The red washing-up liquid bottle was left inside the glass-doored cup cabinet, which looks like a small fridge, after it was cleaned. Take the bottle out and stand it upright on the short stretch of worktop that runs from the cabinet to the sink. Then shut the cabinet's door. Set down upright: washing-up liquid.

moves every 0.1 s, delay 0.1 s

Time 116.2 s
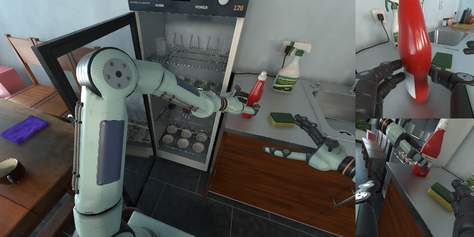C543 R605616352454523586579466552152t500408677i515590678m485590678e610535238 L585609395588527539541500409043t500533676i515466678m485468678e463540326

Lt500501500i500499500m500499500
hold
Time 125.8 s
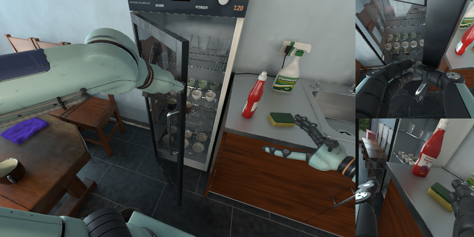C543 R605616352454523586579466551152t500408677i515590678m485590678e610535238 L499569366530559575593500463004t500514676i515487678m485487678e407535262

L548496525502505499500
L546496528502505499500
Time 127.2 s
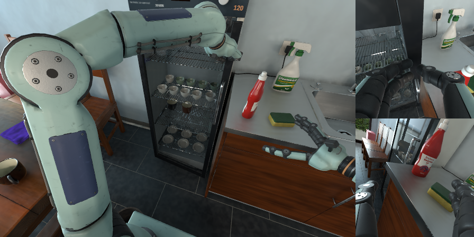C543 R605616351454523586579466551152t500408677i515590678m485590678e610535238 L553563414547555569582500443005t500515676i515486678m485487678e451530308

L511497524
L509498520501502499500
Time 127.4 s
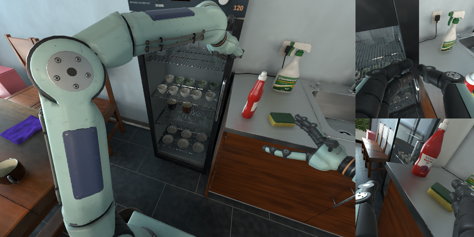C543 R605616351454523586579466551152t500408677i515590678m485590678e610535238 L555562420549554569581500442005t500515676i515486678m485487678e454532312

L507498514
L505499512501501499500
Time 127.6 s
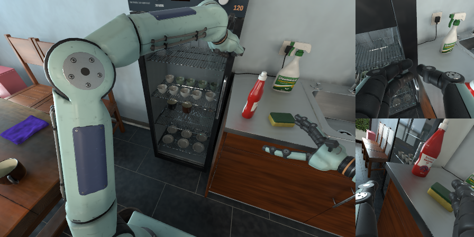C543 R605616352454523586579466551152t500408677i515590678m485590678e610535238 L557562424550554568581500441005t500515676i515486678m485487678e457534316

L505498510
hold
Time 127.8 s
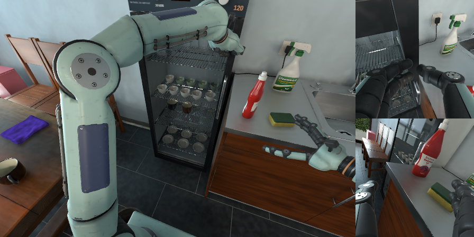C543 R605616352454523586579466552152t500408677i515590678m485590678e610535238 L559562426551553568580500440005t500515676i515487678m485487678e459536319

L500500502
hold
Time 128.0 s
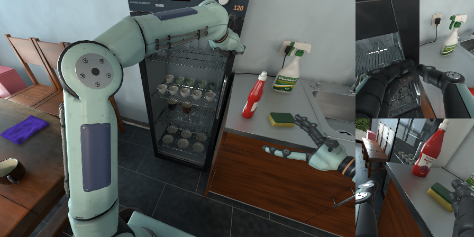C543 R605616352454523586579466552152t500408677i515590678m485590678e610535238 L559561427551553568580500440004t500515676i515488677m485487678e459536320

Li500498501
L499500500t500502500i500495501m500498500
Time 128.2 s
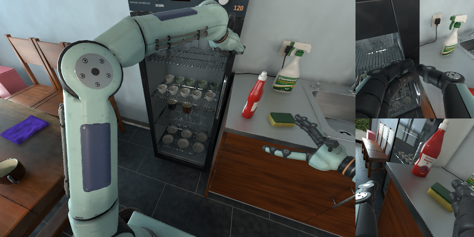C543 R605616352454523586579466552152t500408677i515590678m485590678e610535238 L559562427551553568580500440004t500515676i515489677m485487678e459536320

L492499493t500505500i500490501m500495500
L484499484t500509500i500486501m500491500
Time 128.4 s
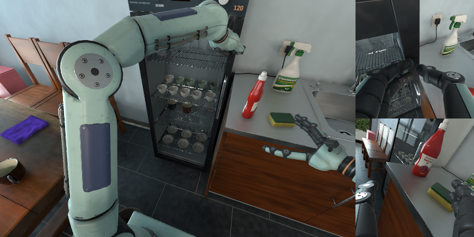C543 R605616351454523586579466552152t500408677i515590678m485590678e610535238 L558562426551553568580500440009t500517677i515485678m485485678e457535318

L474497473t500511500i500488500m500489500
L467497465t500509500m500491500
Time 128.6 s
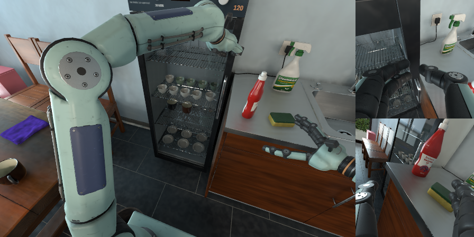C543 R605616351454523586578466552152t500408677i515590678m485590678e610535238 L553561420551552568580500440022t500523677i515477678m485479678e452532313

L464498462i500497500
L466498464
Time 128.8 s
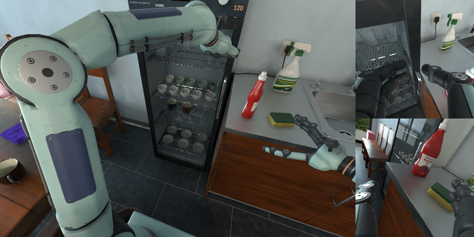C543 R605616352454523586578466552152t500408677i515590678m485590678e610535238 L547561414551552569580500440030t500527677i515474678m485475678e448531309

L474499472
L482500481
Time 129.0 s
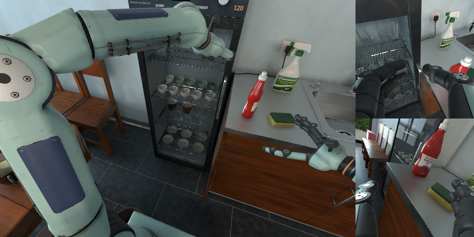C543 R605616352454523586578466552152t500408677i515590678m485590678e610535238 L539560406551552569580500440032t500528677i515473678m485474678e438528298

L491500490
hold
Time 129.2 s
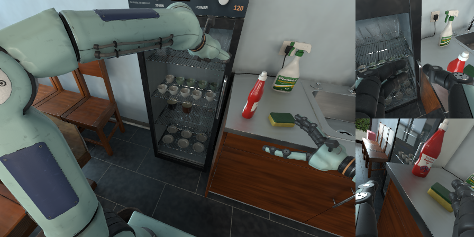C543 R605616352454523586578466552152t500408677i515590678m485590678e610535238 L537560404551552569580500440032t500528677i515473678m485474678e437528296

hold
hold
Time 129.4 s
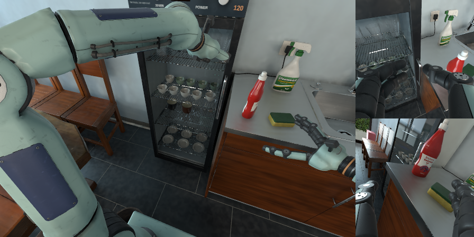C543 R605616351454523586579466552152t500408677i515590678m485590678e610535238 L536560403551552568580500440032t500528677i515473678m485474678e436528296

hold
hold
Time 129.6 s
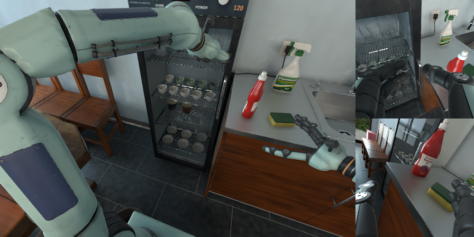C543 R605616351454523586579466552152t500408677i515590678m485590678e610535238 L536560403551553568580500440032t500528677i515473678m485474678e436528296

hold
hold
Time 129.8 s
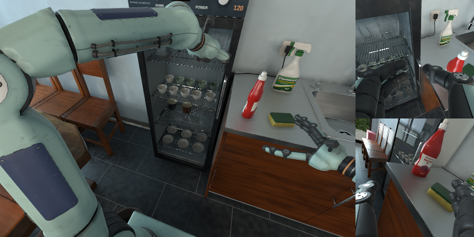C543 R605616351454523586579466552152t500408677i515590678m485590678e610535238 L537560403551553568580500440032t500528677i515473678m485474678e436528296

hold
hold
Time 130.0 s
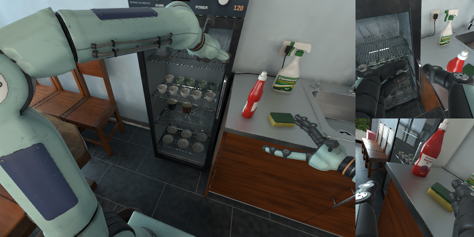C543 R605616351454523586579466552152t500408677i515590678m485590678e610535238 L537560403551553568580500440032t500528677i515473678m485474678e436528296

hold
hold
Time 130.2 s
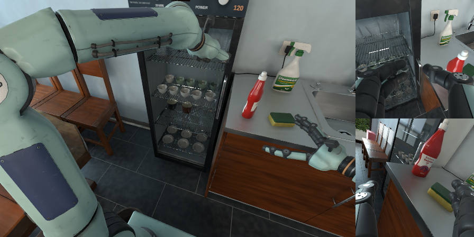C543 R605616351454523586579466552152t500408677i515590678m485590678e610535238 L537560403551553568580500440032t500528677i515473678m485474678e436528296

hold
hold
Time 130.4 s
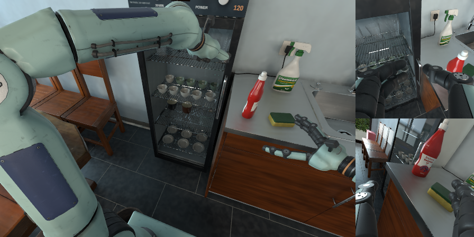C543 R605616351454523586579466552152t500408677i515590678m485590678e610535238 L537560403551553568580500440032t500528677i515473678m485474678e436528296

hold
hold
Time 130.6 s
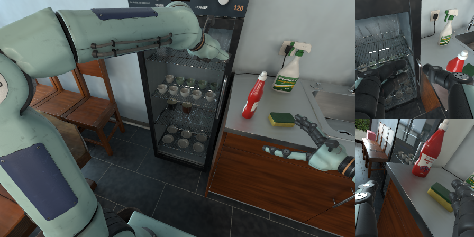C543 R605616351454523586579466552152t500408677i515590678m485590678e610535238 L537560403551553568580500440032t500528677i515473678m485474678e436528296

hold
hold
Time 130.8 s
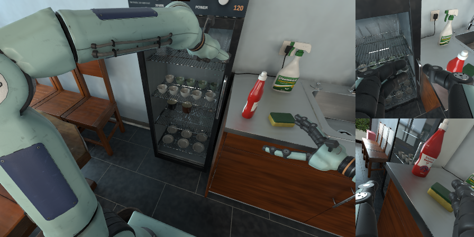C543 R605616351454523586579466552152t500408677i515590678m485590678e610535238 L537560403551553568580500440032t500528677i515473678m485474678e436528296

done
